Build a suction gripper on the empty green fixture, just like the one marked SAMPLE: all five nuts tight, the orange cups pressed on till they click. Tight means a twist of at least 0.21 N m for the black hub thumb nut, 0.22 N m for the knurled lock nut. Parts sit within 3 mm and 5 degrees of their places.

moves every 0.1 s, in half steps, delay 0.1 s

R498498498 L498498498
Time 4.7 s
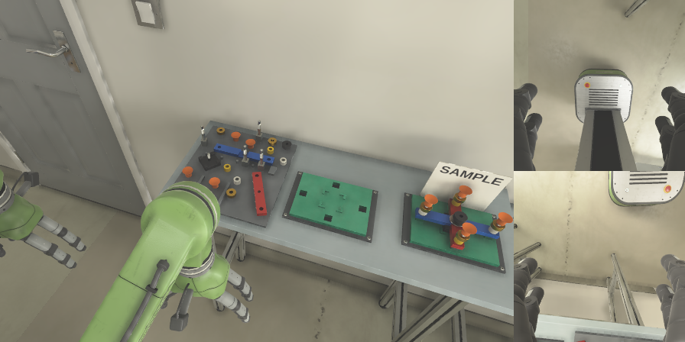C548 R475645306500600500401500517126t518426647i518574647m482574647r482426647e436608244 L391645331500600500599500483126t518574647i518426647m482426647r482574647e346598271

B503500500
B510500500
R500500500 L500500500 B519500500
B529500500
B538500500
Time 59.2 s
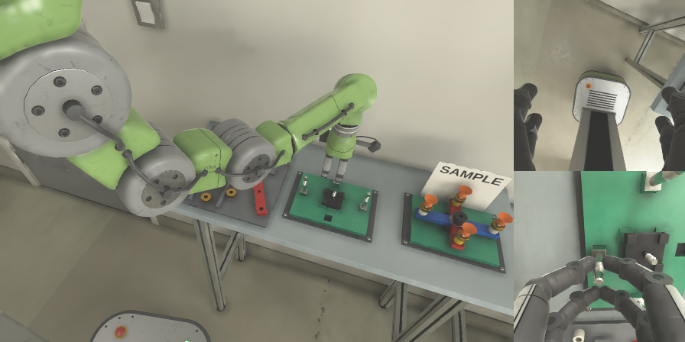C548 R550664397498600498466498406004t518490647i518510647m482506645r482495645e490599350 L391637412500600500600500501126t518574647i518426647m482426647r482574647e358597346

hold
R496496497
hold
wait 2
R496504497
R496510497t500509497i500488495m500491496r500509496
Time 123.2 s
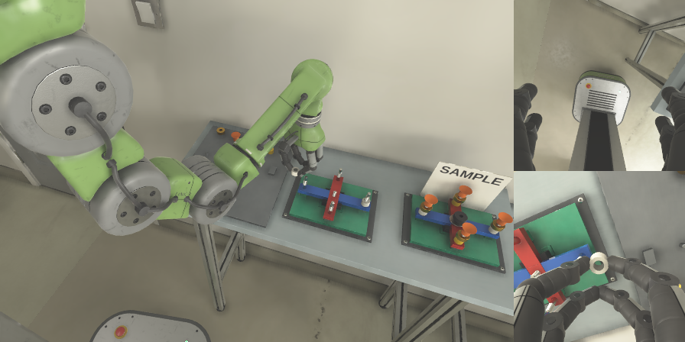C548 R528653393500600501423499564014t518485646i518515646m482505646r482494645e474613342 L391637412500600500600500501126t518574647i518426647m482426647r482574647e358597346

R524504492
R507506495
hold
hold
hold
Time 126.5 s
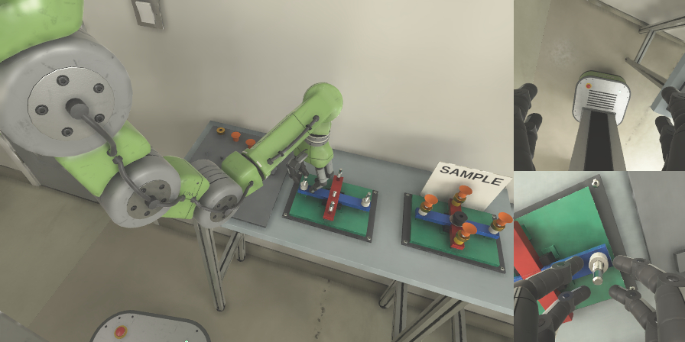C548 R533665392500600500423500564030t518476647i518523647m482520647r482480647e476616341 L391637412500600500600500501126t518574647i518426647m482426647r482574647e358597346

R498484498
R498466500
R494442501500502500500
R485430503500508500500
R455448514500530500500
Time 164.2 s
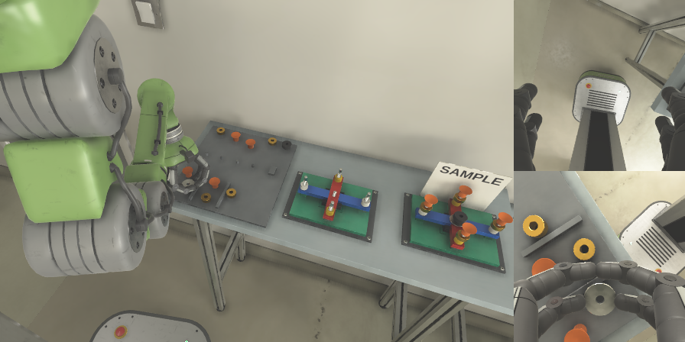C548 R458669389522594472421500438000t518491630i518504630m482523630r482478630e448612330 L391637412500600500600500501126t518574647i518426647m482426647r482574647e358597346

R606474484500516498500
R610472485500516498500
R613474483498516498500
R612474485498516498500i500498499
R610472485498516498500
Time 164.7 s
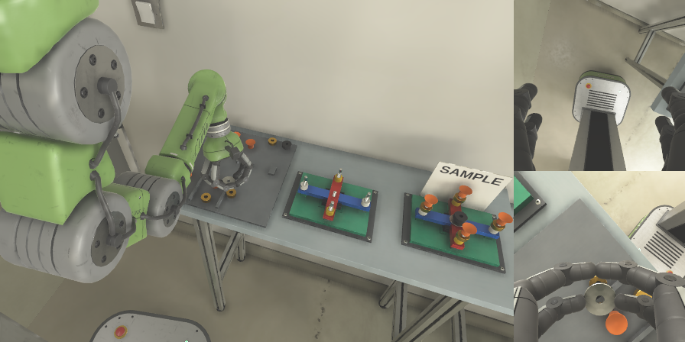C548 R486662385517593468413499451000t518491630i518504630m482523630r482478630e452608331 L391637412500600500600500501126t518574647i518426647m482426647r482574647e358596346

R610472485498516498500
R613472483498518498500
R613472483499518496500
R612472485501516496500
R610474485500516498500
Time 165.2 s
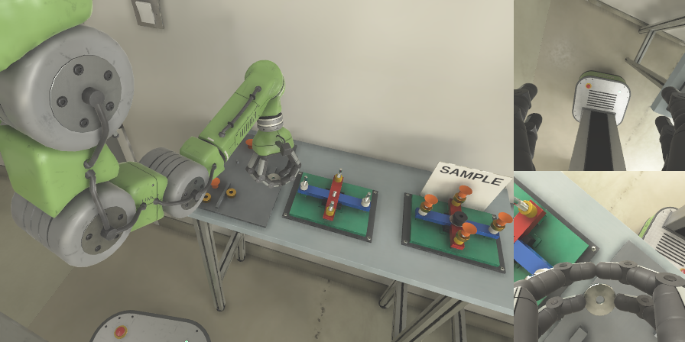C548 R514656381512593465406499465000t518491630i518504630m482522630r482478630e462604339 L391637412500600500600500501126t518574647i518426647m482426647r482574647e358596346

R612474485500516498500
R612480485498516498500
R608492485498516498500
R593518488500514498500
R573542490501510496500
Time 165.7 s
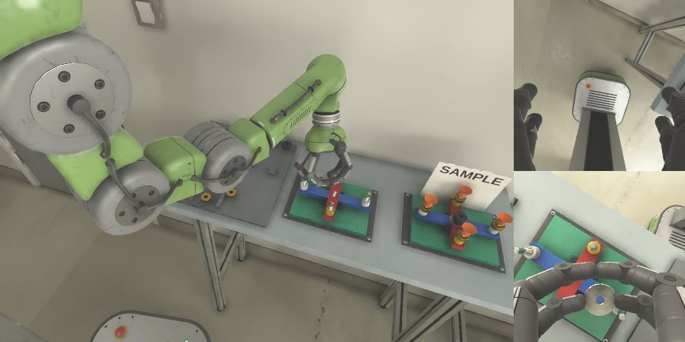C548 R543652378507592462402499479000t518491630i518504630m482522630r482478630e480599348 L391637412500600500600500501126t518574647i518426647m482426647r482574647e358596346

R540548495
R515540497t500502499
R500522500502500498500
hold
hold
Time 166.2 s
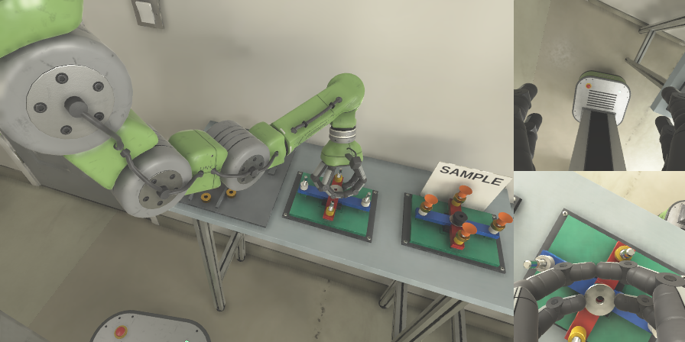C548 R551662377506592462402499483000t518491630i518504630m482522630r482478630e488600350 L391637412500600500600500501126t518574647i518426647m482426647r482574647e358596346

hold
hold
hold
hold
R496496499
hold
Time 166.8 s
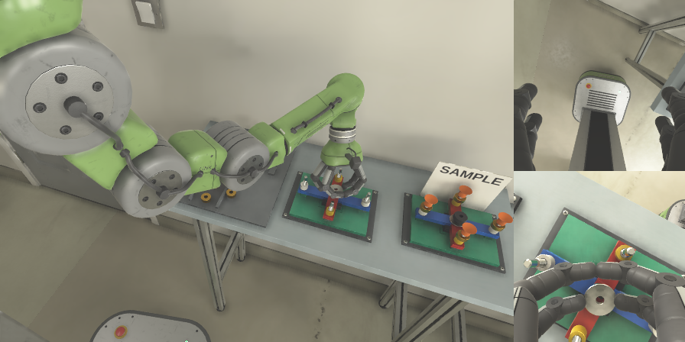C548 R551662377506592462402500482000t518491630i518504630m482522630r482478630e488600350 L391637412500600500600500501126t518574647i518426647m482426647r482574647e358596346

Rt500501499
hold
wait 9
R499500496504500501500
R497504495508500503500
R497504495
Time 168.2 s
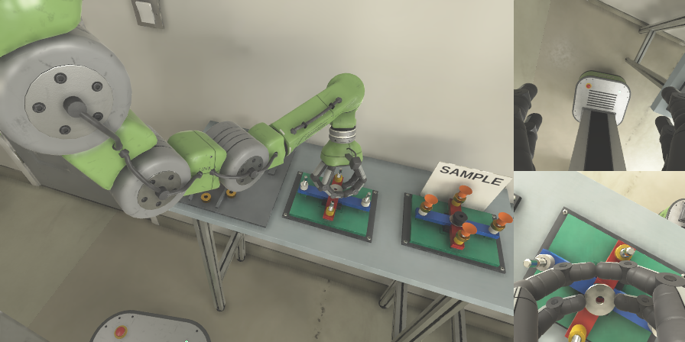C548 R550663377505593465402499482000t518491630i518504630m482522630r482478630e488601350 L391637412500600500600500501126t518574647i518426647m482426647r482574647e358596346

R499504496
R498504498
R496506499t500502499
R496504499
hold
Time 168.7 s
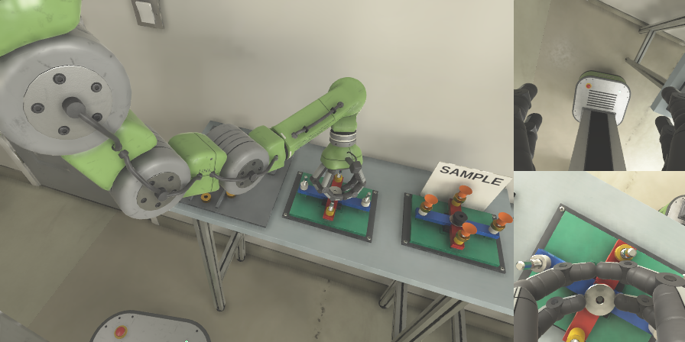C548 R550664377505594465402499482000t518491630i518504630m482522630r482478630e488601349 L391637412500600500600500501126t518574647i518426647m482426647r482574647e358596346

R498498498
hold
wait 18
R498506498
R498512498
R498514500
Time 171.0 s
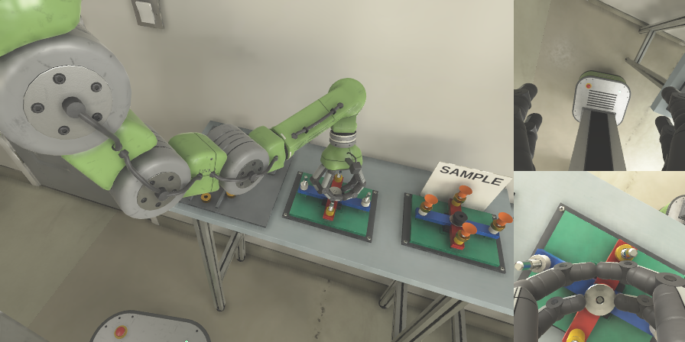C548 R550665377505594465402499482000t518491630i518504630m482522630r482478630e488602349 L391637412500600500600500501126t518574647i518426647m482426647r482574647e358596346

R498510500t500501499i500499499
Rt500495501i500506501m500501500r500500499
Rt500485501i500519501m500505500r500495500
Rt500479502i500526501m500508501r500492501
Rt500483500i500522500r500492501
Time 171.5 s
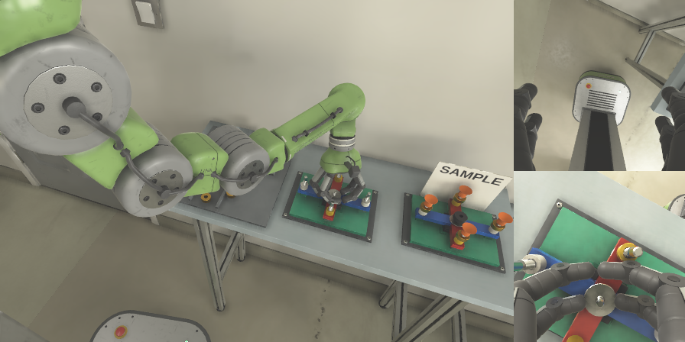C548 R550668377505594465402498482008t518485631i518510631m482523630r482477629e488602349 L391637412500600500600500501126t518574647i518426647m482426647r482574647e358596346

hold
R498496498502500500500
R498492498506500501500
R496484497510500500500
R496472497516500501500t500501500i500499500
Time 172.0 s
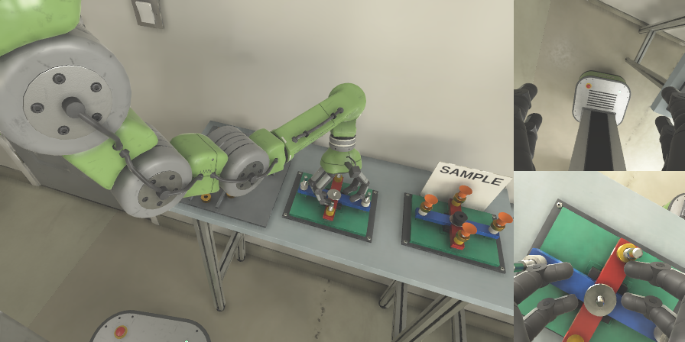C548 R551667377504594467402498482047t518468631i518531631m482530631r482470630e488602349 L391637412500600500600500501126t518574647i518426647m482426647r482574647e358596346

R497464495520500503500
R499456494526500505500
R499454496530500505500
R499456496528500505500
R499460496524500504500
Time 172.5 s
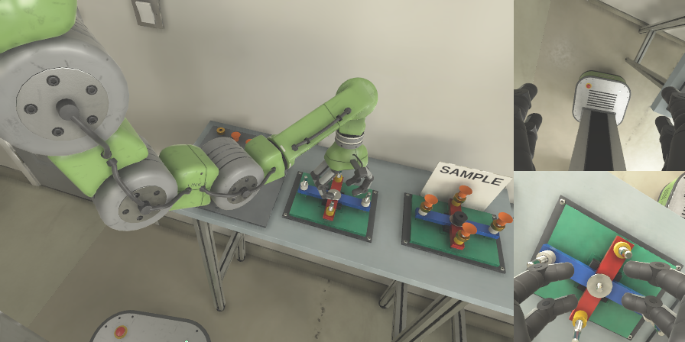C548 R550658377502599486402500482045t518469631i518531631m482530631r482470630e485604342 L391637412500600500600500501126t518574647i518426647m482426647r482574647e358596346

R498470498518500503500
R498480498512500502500
hold
hold
hold
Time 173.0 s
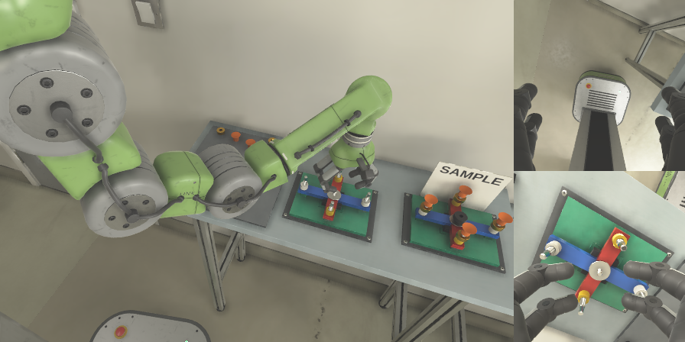C548 R550652377500600500402500482045t518469631i518531631m482530631r482469630e485603338 L391637412500600500600500501126t518574647i518426647m482426647r482574647e358596346

Rt500499502i500502502m500502502r500498502
Rt500490510i500511510m500511510r500489510
Rt500474516i500526516m500527516r500473516
Rt500464513i500532514m500532514r500468514
Rt500471506i500527507m500527507r500473507
Rt500483500i500519500m500519500r500482500
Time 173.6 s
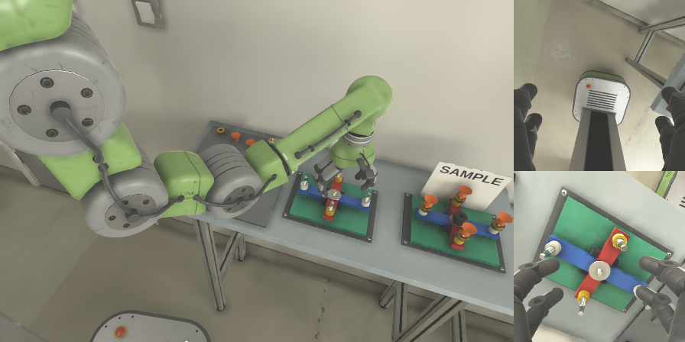C548 R550652377500600500402500482107t518438648i518561647m482561647r482439647e485603338 L391637412500600500600500501126t518574647i518426647m482426647r482574647e358596346

Rt500492499
Rr500495499
Rr500498500
R496488499t500509500i500494500m500494500r500507500
R496474501t500513500i500488500m500488500r500513500
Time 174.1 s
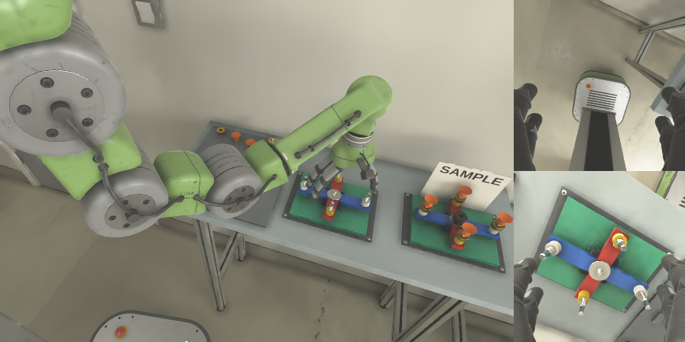C548 R550651377500600500402500482126t518428647i518572647m482573647r482428647e485603338 L391637412500600500600500501126t518574647i518426647m482426647r482574647e358596346

R491470515502492500500t500512500i500488500m500488500r500512500
R482476533500480498500t500508500i500489500m500489500r500511500
R471490552500472498500t500506500i500488500m500489500r500512500
R464504565500468498500i500488500m500489500r500512500
R464514569502464498500t500505500i500488500m500489500r500512500
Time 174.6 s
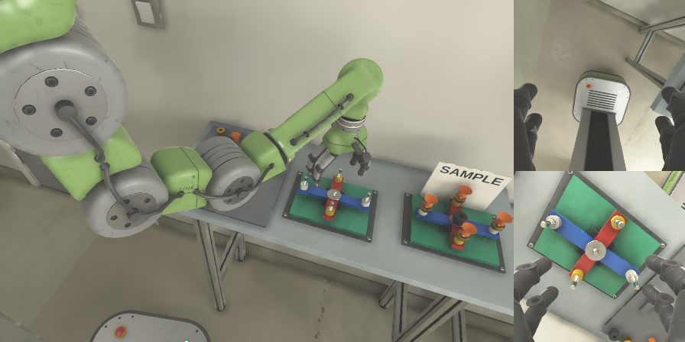C548 R545648387501600500406501465093t518443647i518553647m482553647r482448647e484601342 L391637412500600500600500501126t518574647i518426647m482426647r482574647e358596346

R465518569502464498500t500506500i500488500m500489500r500512500
R464518569502464498500t500508500i500488500m500489500r500512500
R464516569503464496500t500509500i500488500m500489500r500512500
R462518568503464496500t500509500i500488500m500488500r500512500
R464518567502464498500t500509500i500488500m500488500r500512500
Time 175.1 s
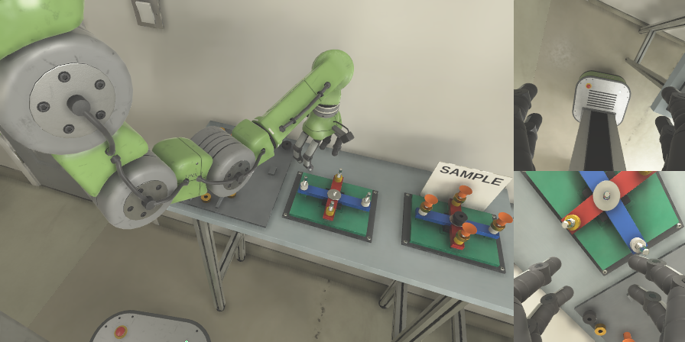C548 R538652403502600502421503439067t518454647i518537647m482539647r482463647e482602348 L391637412500600500600500501126t518574647i518426647m482426647r482574647e358596346

R464516569504464499500t500509500i500488500m500488500r500512500
R464516569504464499500t500511500i500489500m500487500r500511500
R464518569504464499500t500512500i500494500m500494500r500505500
R466518567504464499500t500513500i500496500m500494500r500504500
R467516563504466499500t500506499m500498499
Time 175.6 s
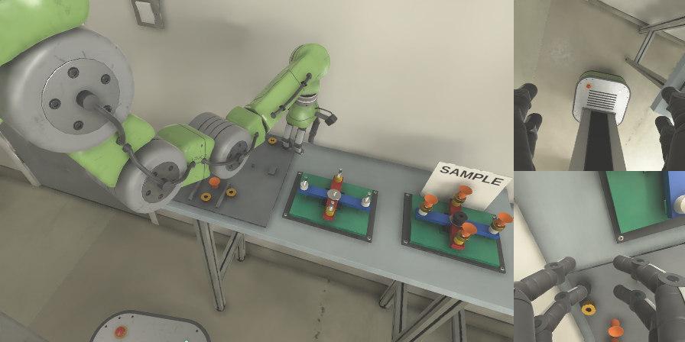C548 R528658423502600504447505415034t518472647i518522647m482523647r482478647e480600359 L391637412500600500600500501126t518574647i518426647m482426647r482574647e358596346

R470514558504468499500t500504499i500492498m500491498r500508498
R473510548502474498500t500503500i500499500m500499500r500501500
R480506533502482498500t500502499i500498499m500498499r500502499
R489502518502490498500t500506498i500495498m500494498r500505498
Rt500501500i500501500m500501500r500498500
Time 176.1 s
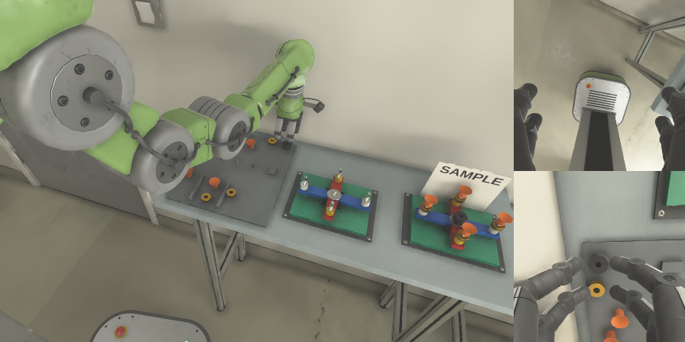C548 R523661434502600506465506407025t518477646i518518646m482519646r482482646e480597365 L391637412500600500600500501126t518574647i518426647m482426647r482574647e358596346

R498498500t500503500i500497500m500497500r500502500
Rt500504499i500494498m500494498r500506498
Rt500500501i500504501m500503501r500497501
R498506498t500499501
R500522498i500507502m500507502
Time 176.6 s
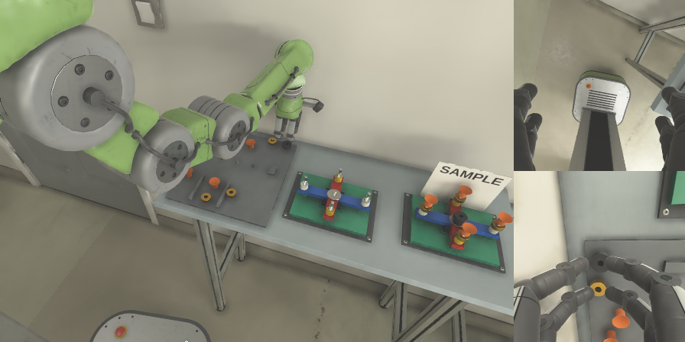C548 R522661435502600506466507406019t518481646i518516645m482515645r482484645e480597366 L391637412500600500600500501126t518574647i518426647m482426647r482574647e358596346

R500536498
R498544498
R498540498t500505500i500495500m500496500r500504500
R498528498
R498514498t500505500m500495500r500505500
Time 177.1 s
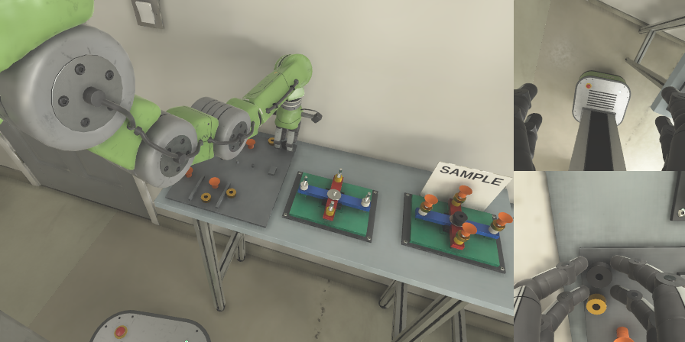C548 R523671435502600506466506406020t518482646i518518647m482519646r482482646e480598366 L391637412500600500600500501126t518574647i518426647m482426647r482574647e358596346

Rt500505500i500495500m500495500r500505500
Rt500505500i500495500m500495500r500505500
Rt500505500i500495500m500495500r500505500
Rt500502499i500497499m500497499r500503499
Rt500506497i500491496m500491496r500509496
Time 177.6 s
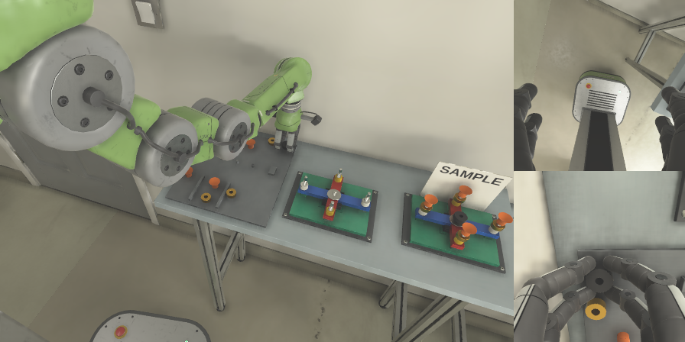C548 R523672435502600506466507406006t518489647i518512647m482512647r482488647e480599366 L391637412500600500600500501126t518574647i518426647m482426647r482574647e358596346

Rt500509495i500486493m500485493r500514493
Rt500510495i500485493m500485493r500515493
Rt500508497
Rm500489495r500512495
hold
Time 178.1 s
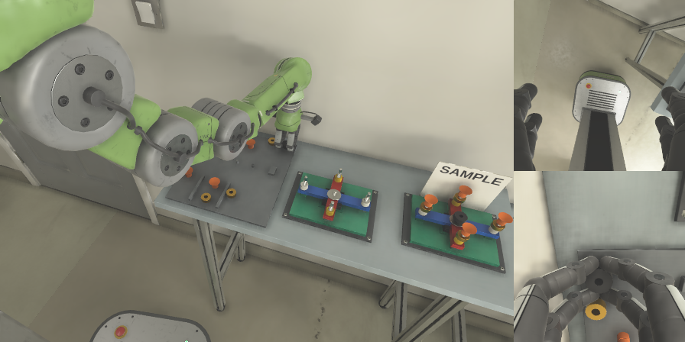C548 R523673435502600506466507406000t519492645i518508645m482507644r482492644e480599366 L391637412500600500600500501126t518574647i518426647m482426647r482574647e358596346

R498494498
R498490498
R498484498
R498484498
hold
